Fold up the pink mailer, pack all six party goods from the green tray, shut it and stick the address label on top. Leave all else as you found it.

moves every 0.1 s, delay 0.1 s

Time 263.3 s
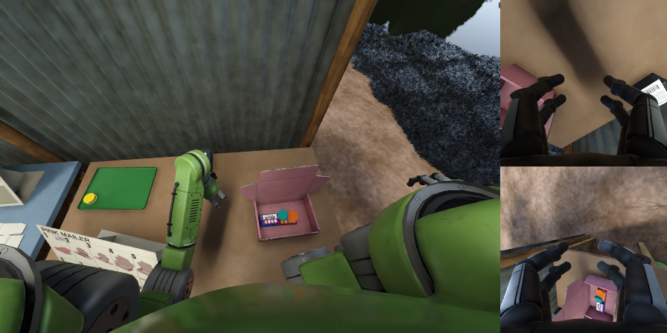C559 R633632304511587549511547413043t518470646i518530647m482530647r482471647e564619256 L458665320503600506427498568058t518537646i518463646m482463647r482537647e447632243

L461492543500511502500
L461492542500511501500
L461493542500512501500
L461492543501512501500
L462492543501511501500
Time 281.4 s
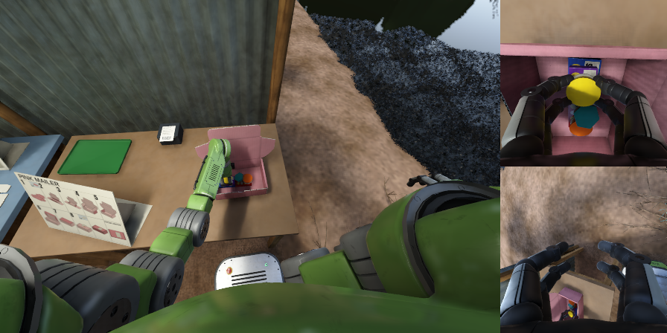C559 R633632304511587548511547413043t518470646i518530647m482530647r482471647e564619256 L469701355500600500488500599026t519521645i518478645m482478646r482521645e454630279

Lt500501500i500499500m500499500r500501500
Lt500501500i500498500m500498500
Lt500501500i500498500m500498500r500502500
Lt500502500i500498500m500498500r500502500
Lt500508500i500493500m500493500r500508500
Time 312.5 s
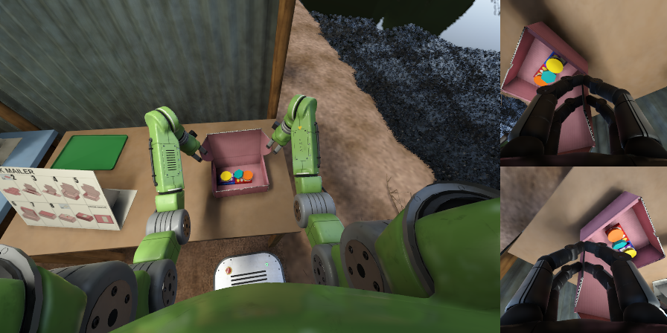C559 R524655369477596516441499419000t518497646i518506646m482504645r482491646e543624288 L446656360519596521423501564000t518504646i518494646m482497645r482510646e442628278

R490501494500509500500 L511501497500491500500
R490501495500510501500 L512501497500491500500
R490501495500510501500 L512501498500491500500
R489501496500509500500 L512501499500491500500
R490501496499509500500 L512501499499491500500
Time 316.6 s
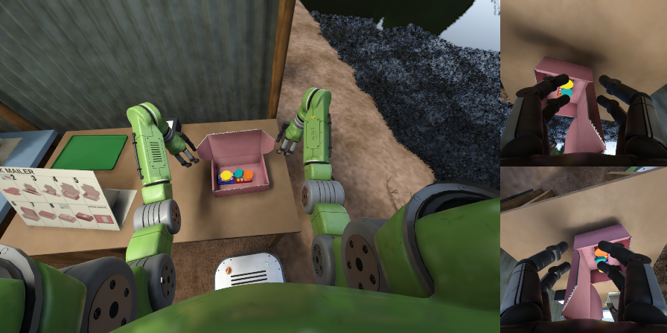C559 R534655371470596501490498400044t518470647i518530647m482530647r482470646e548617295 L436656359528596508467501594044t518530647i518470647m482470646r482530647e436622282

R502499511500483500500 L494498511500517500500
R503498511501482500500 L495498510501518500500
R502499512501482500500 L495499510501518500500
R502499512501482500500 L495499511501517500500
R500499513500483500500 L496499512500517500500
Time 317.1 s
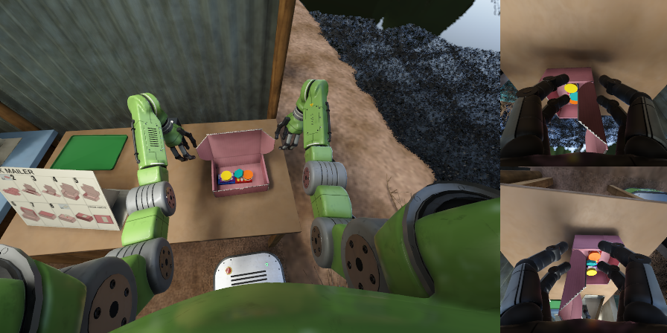C559 R536656377471595491522498403044t518470647i518530647m482530647r482470646e548609305 L433656365530596499499502600044t518530647i518470647m482470646r482530647e433613292

R492499517500486500500 L503499518500515500500
R477499523501490500500 L515500528501510500500
R475499520501495500500 L519499526501505501500
R485499510 L512499514
R496499501501500500500 L504498502
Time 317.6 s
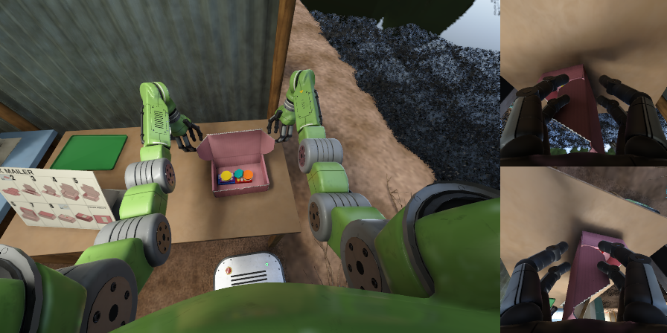C559 R529656386473595485541497409044t518470647i518530647m482530647r482470646e545599317 L438656376529596492518502598044t518530647i518470647m482470646r482530647e434603303

hold
hold
hold
hold
R500500500 L500501500
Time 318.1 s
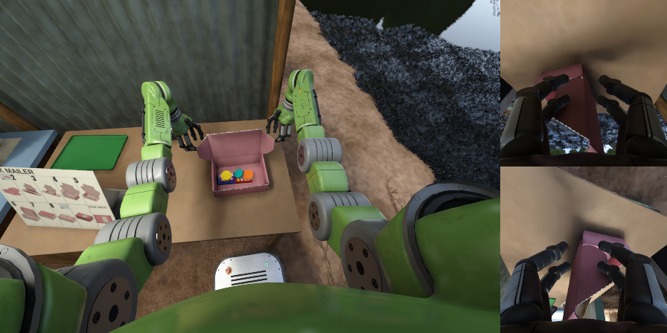C559 R528656387473595486541498409044t518470647i518530647m482530647r482470646e545599318 L438656377528596494518501598044t518530647i518470647m482470646r482530647e434603305

hold
hold
hold
hold
R494499493497500500500 L503500493497500499500
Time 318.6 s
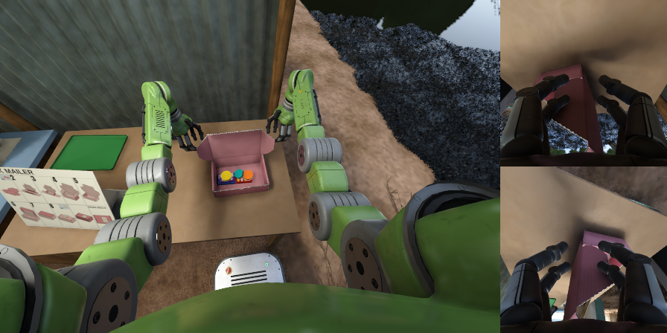C559 R528656387473595486541498409044t518470647i518530647m482530647r482470646e545599318 L438656377528596494518501598044t518530647i518470647m482470646r482530647e434603304

R489500488495500499500 L507500489495499499500
R487499486 L511499488
R488499486 L513499489498500500500
R487498487 L515498490
R487498489 L516498493
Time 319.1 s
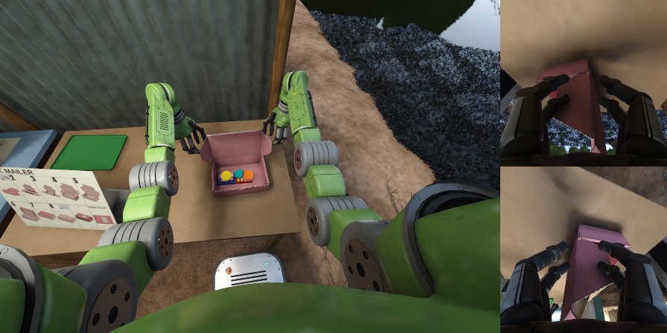C559 R523656382474595482541494409044t518470647i518530647m482530647r482470646e542600316 L443656372529595489517506598044t518530647i518470647m482470646r482530647e436604302

R486499492 L516499496
R486499494 L515499498
R487500496 L513499499
R490500496500500501500 L510500499501500500500
R495501491505500501500 L507501493506500500500
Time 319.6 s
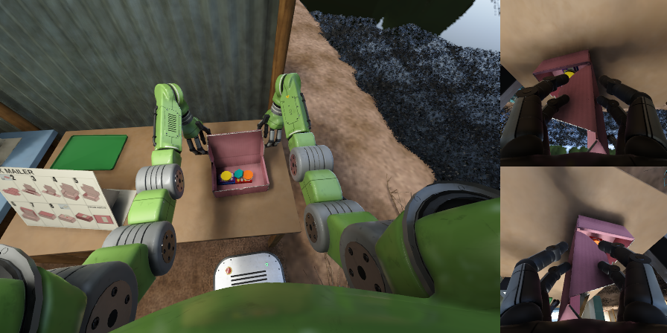C559 R516656379474595482541494409044t518470647i518530647m482531647r482470646e539602313 L450656371529595489517506598044t518530647i518470647m482469647r482530647e440606302

R500502483511500502500 L505503484512500501500m500502500
R503505477515500502500m500498500 L504505477515500502500
R503507475515500502500 L504507474515500502500
R503510476514500502500 L503510476514499502500
R503513478513500502500 L503513479513500502500
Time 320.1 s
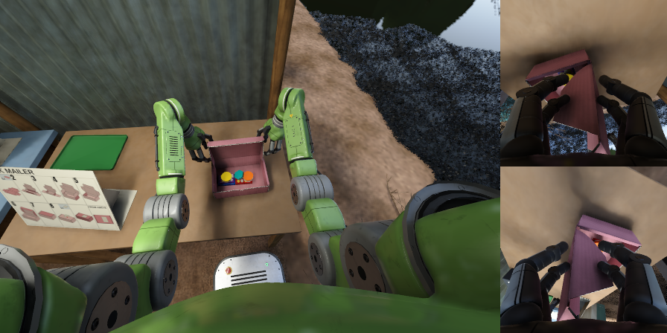C559 R516658372472596502541514410044t518470647i518530647m482530646r482469646e540615298 L452658364527596510518485597044t518530647i518470647m482470646r482531647e442620286

R502516481513500502500 L503516481513500502500r500499500
R502516482514500502500 L502517482513500502500r500498500
R502517483514500502500r500502500 L502518483513500502500
R502517484513500502500 L502517485513500501500r500497500
R502517487512500502500r500503500 L502517487513500501500
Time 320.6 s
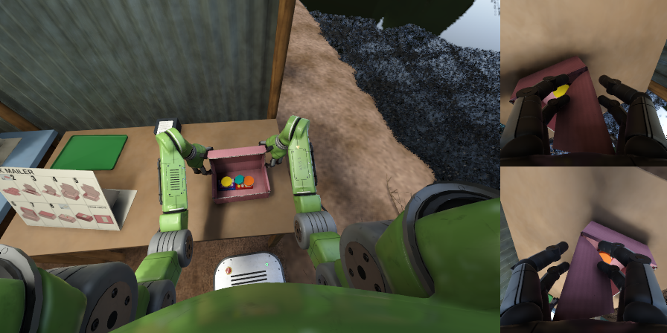C559 R517666363469592525541536416044t518470647i518530647m482530646r482469647e542629276 L453666355524592532518464591044t518530647i518470647m482470646r482532647e444633265

R501516489511501502500 L501516489512500502500r500496500
R501513493508501501500e502518478 L501513493508500501500e502506480
R500510496506500501500r500504500 L501510495505500501500r500495499
R500508498505500501500 L500508497504499501500
R501509497504500501500 L500507497504500501500
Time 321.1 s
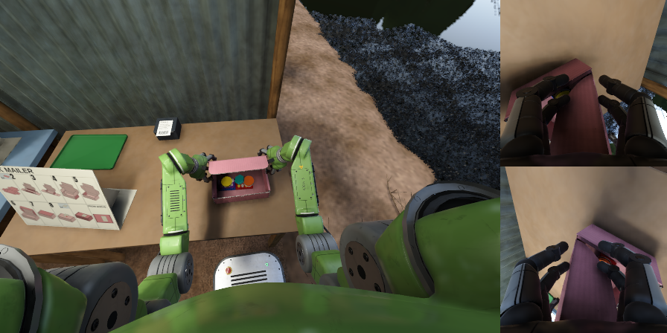C559 R517671360467586538540550423044t518470647i518530647m482530647r482469647e544636263 L453671353522586545519451585044t518530647i518470647m482470647r482532647e445637251

R501506497503500500500 L500507497504500500500r500495499
R500502497502500500500r500504499 L500505497503500500500r500495499
hold
hold
Rr500504499 Lr500494500
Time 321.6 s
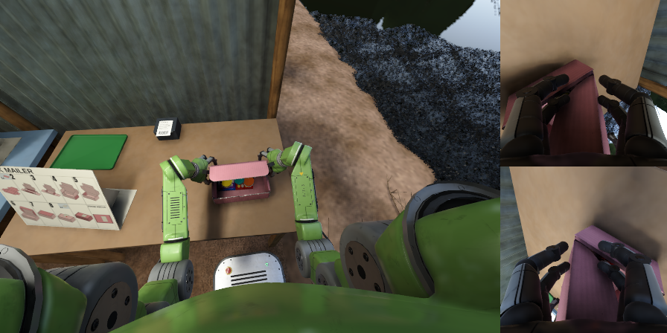C559 R517673359466585542539553425044t518470647i518530647m482530647r482470647e544642260 L453673352522584549519447582044t518530647i518470647m482470647r482531646e446639246

hold
Re500499500 L500498498498500500500e499509506
R500501498 L500493497496501500500r500494499
L500487494492501499500r500494499
R500501498r500504500 L501482491490500499500m500502500
R500501497 L502483489488500499500
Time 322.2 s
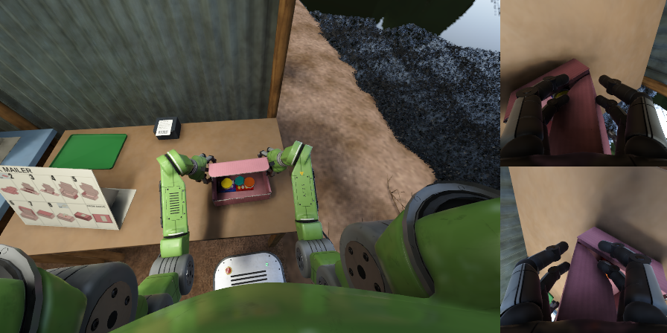C559 R517672359466585541539553425044t518470647i518530647m482530647r482470646e544641259 L453669350523587543520453586044t518530647i518470647m482469647r482528647e446640250

L502485488488500499500m500503500r500498499
L502491489491500499500r500503500
L501499491495500499500r500504501
R501497497499501500500 L501505493499500499500
R501493495496501499500 L501506494503500500500r500502500
